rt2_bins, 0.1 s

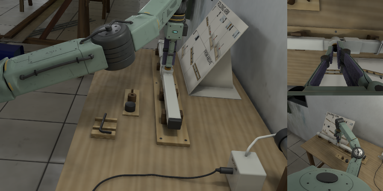R 709 410 101, 0 0 -100, -12 99 0, 9. Base. Camera 664 -642 513, -3 88 -47, 99 8 9

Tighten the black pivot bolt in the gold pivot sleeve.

0 128 128 128 127 128 87 255 128 128 128
